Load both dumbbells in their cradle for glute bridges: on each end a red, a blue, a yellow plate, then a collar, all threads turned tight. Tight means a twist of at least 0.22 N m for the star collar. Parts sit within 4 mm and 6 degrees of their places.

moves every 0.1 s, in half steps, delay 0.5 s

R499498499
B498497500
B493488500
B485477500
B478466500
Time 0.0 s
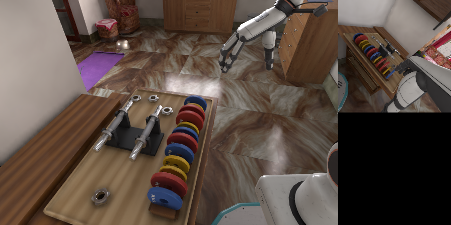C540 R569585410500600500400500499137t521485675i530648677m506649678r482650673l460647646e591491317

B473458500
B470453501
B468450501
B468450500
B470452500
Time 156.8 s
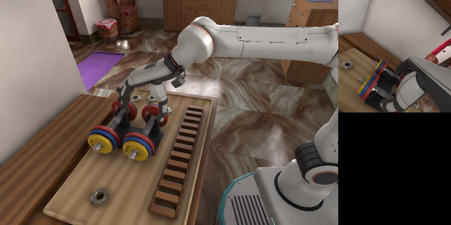C540 R475599373493600502405493529108t530508677i530627678m506646678r482648673l460648646e613552345

hold
Ri500502500m500498500
Rt498495501i498507501m500479499r500489501l500497501
Rt495486500i495514500m500444480r500449493l502471509
Rt493480499i493516499m502425448r502420462l508427497
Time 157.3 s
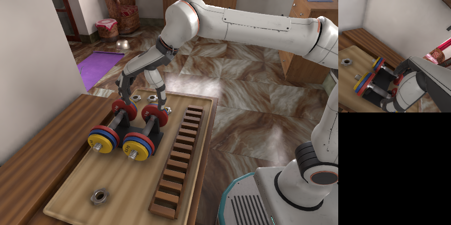C540 R475596377500600500404500530108t530508677i530627678m506646678r482648673l460648646e607552347

Rt493483498i494511498m503442432r503426430l510413459
Rt496490498i497507498r506462436l508442435
Rr502491461l505481446
Rm500499494r500499491l501501475
Rm500500498r500500497l501500496
Rr500501496l501501496
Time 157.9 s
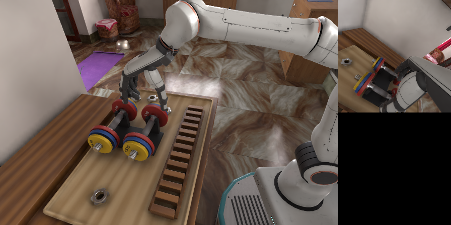C540 R475596377500600500405500530098t523488676i523645677m508568629r484565635l464573642e607552347

Rr500500497l501501498
Rr500500497
Rr500500499l500500499 B505503500
B516510500
B530517500
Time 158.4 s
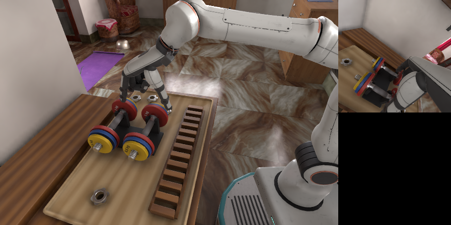C540 R475596377500600500404500530100t522484675i522648676m509562606r486556598l470554588e607552347

B539522500
B539522500
R500498500 B532519500
B518511500
hold
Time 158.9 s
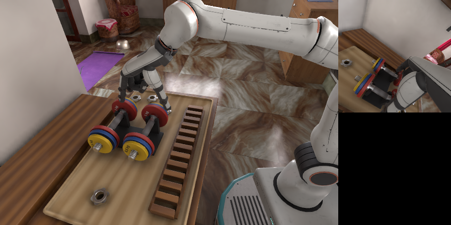C540 R471595374499600500404500530100t522484675i522648676m509562605r486557594l470555585e601552343

hold
hold
hold
hold
hold
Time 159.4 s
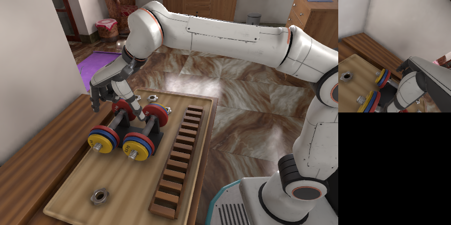C540 R454596364501600500404500530100t522484675i522648676m509562605r486557594l470555585e586552335

hold
hold
hold
hold
hold
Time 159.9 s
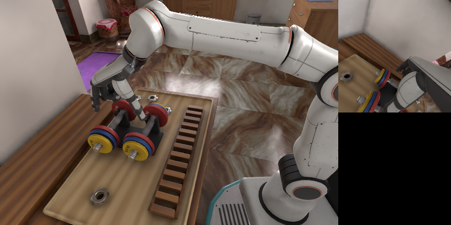C540 R455596365500600500404500530100t522484675i522648676m509562605r486557594l470555585e587552335

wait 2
Re501492499
R501500501e504484499
Re504476499
Re504474499
R501500499e506470497
Re506466497
Re504462499
Re504460499
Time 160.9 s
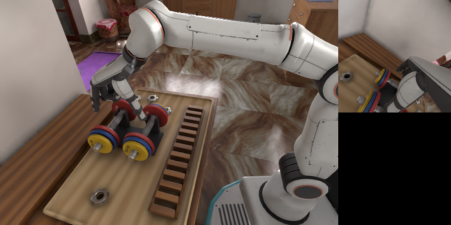C540 R455596365500600500404500530100t522484675i522648676m509562605r486557594l470555585e587549335

Re504460499
Re503460500
Re503460500
Re501460499
Re500460500
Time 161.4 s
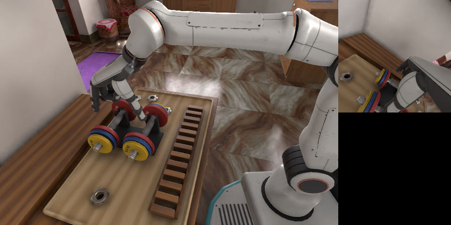C540 R455596365500600500404500530100t522484675i522648676m509562605r486557594l470555585e588540334

Re500460500
R501498501e499460501
Re497460500
Re497466500
Re499474501
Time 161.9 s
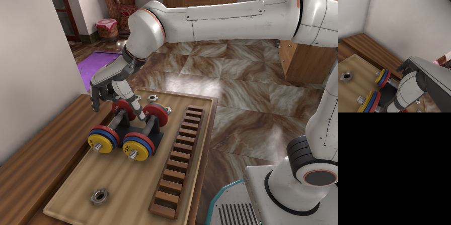C540 R455596365500600500404500530100t522484675i522648676m509562605r486557594l470555585e589529334

Re499480501
hold
R503496500e500490500
hold
hold
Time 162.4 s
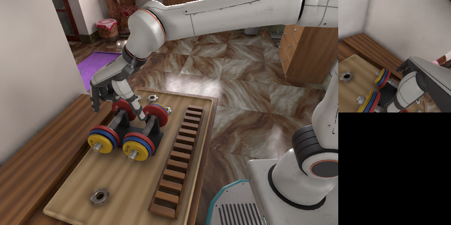C540 R455596365500600500404500529100t522484675i522648676m509562605r486557594l470555585e588519335

hold
R500498500
hold
hold
hold
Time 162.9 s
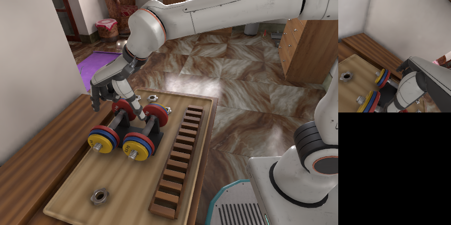C540 R455596365500600500404500529100t522484675i522648676m509562605r486557594l470555585e588517335

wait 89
R511502515501496501500t499503501i499491502
R523510531503492500500t499509502i499485502
R538518555506484500500t500511501i500484501
R548524570507480502500t500511501i500489500
R555526580507478502500t500510500i500490500
R558530586507476502500t500511500i500488500
R558530586507476502500t500510500i500489500
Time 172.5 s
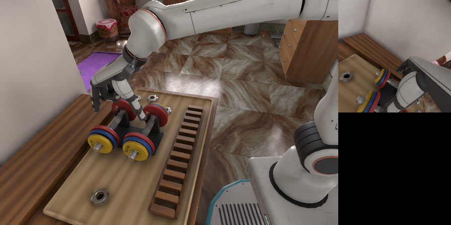C540 R457597368500600501404499527092t521487676i521639678m509562605r486557594l470555585e589517335

R558530586508476500500t500510500i500489500
R558530586510476502500t500510500i500495500
R556532584510476502500t500510500i500495500
R556530584508476500500t500509500i500496500
R555536583508476500500t500498500i500498500
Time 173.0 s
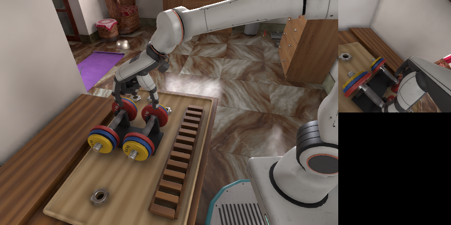C540 R471605390497600507400497505064t521505677i521619678m509562605r486557594l470555585e593517336

R548552573507478499500t501506499i501490499m500500498r500501498l501500498
R535566549506484497500t500501500i500499500m501500500r500501500l501500500
R519566526504492499500t500505500m500500501
R508554509t499503500m500500501l500500501
R503528500t500503500
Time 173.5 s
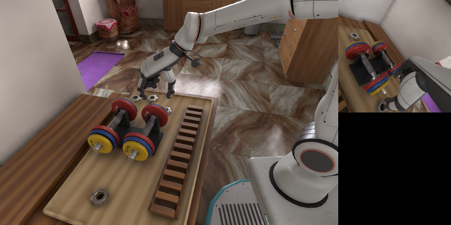C540 R485612411493599513401495484048t521518677i521612678m509562605r486557594l470555585e589518343

R501506499
hold
hold
hold
hold
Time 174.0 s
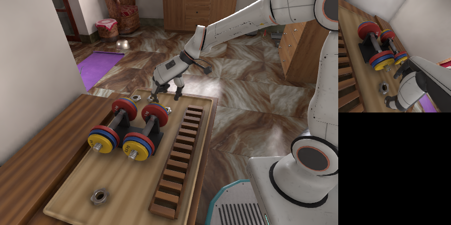C540 R492628421492598515403496474043t521522677i522610678m509562606r486558594l470555585e585520351

hold
R500500497
hold
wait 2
R497514497
R493532496
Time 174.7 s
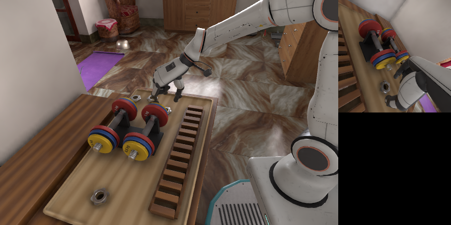C540 R492628421492598516403496475042t521523677i522610678m509562605r486558594l470555585e585520351

R492546497
R492546497
R496538498
R500530500
R503516500
R501508499
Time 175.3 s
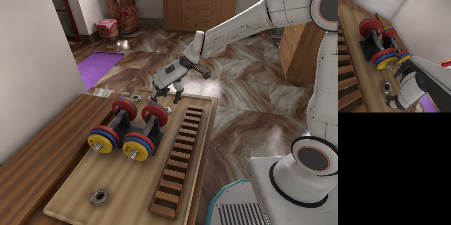C540 R490635420492598515403496475042t521523677i522610678m509562605r486558594l470555585e583521353

hold
hold
Rt500503500i500497500
Rt500508500i500491500
Rt500512500i500488500
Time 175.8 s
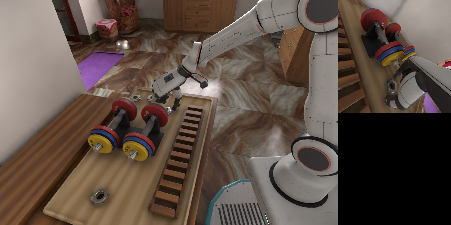C540 R490640420492598516403497475042t521523677i522610678m509562605r486558594l470555585e580522355

R501506499500500503500t501512500i500487500
Rt501513500i500494500
Rt501509500
Rt501510498i501492498m500500499r500500498l500500499
R497508500t502524495i502479495m500500496r500500496l500500497
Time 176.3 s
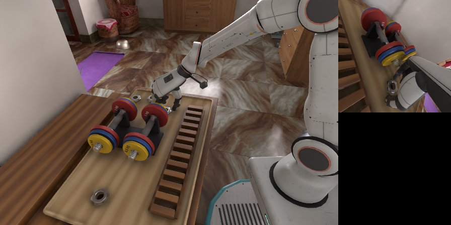C540 R490640420493598516403497475037t521524677i522603678m509562605r486558594l470555585e580522355

Rt503535491i504468490m500500495l501501496
Rt504537490i504470489m500500495r499500496l501501496
Rt504537490m500500495r499500496l501501496
Rt504535490i505473490m500500496r500500496
Rt503533491i504474491m500500496r500501496l501501497
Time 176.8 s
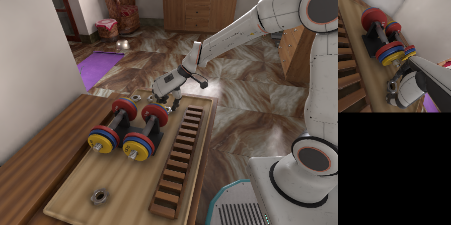C540 R490640420493598517403497475026t521530677i522592677m509562604r486557592l470555583e580522355

Rt503531492i504476492m500500496r500501496l500501497
Rt503529493i503477493m500500496r500501496l500501497
R499502499t503526494i503480494m500500496r500501496l500501497
R499488499t503524495i503481494m500501496l500501497
R500470500497500503500t503522495i503482494r499501497
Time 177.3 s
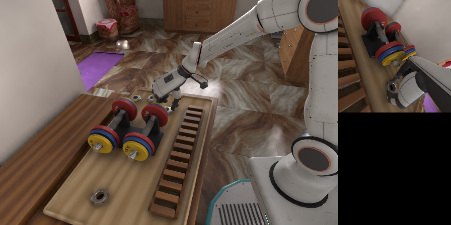C540 R490641420493598516403497475023t520532676i522590677m509562596r486558586l470557577e580522355

R500452503490504501500t502520496i503483495m500502498r499502498l500501498
R500446503480508499500t501517497i502487496
R498450504472510496500t501518497i502485496r500502499
R497462506468512495500t501519496
R497472508466514496500
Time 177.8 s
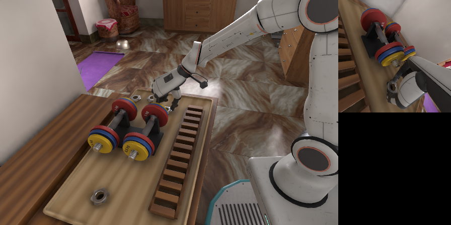C540 R489638420492598516403496475023t521532676i522591678m509563590r486559581l469559573e581521354

R497476508466514496500t502517496
R497478506466512496500t502516497i503485496
R497480506466512496500
R497480506468514497500i502486496
R497480506468514497500
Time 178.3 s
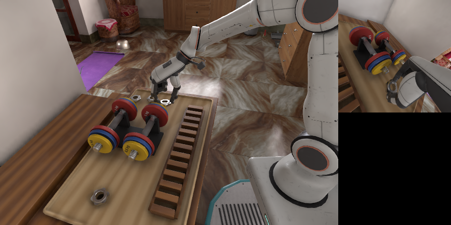C540 R489626421495599488401494488024t520533677i521592678m509564589r486561579l469559572e580523359

R498482504468512497500
R500482506466512496500
R500482506466514496500
R498484504468514497500
R497486503468512497500
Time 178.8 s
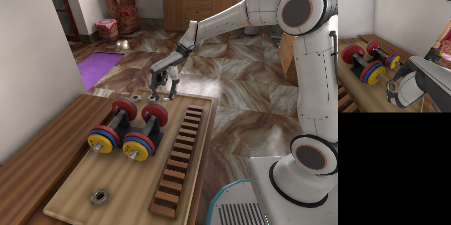C540 R488621421495591458400495502024t521533677i522592678m509564589r486561579l469559572e576528368

R500488503468512497500
R500492503468512497500
R499496501469512496500
R500502500469512496500
R501504499470512497500
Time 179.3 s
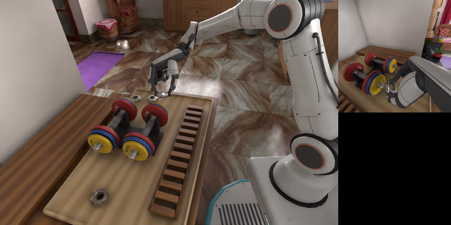C540 R487616421491574433401501515024t521533677i521592678m509564589r486561579l469559572e574534377

R500508497470512497500
R500514497470512497500
R500522497470512497500
R500528494470512497500
R499536493473512498500
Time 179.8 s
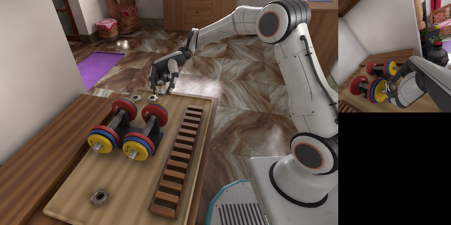C540 R487615421485554417403509524024t521533677i521592678m509564589r486561579l469559572e573539384

R502544493475510496500
R502540493477508496500t501516497i503485496
R500532494483508499500
R499518496492504500500
hold
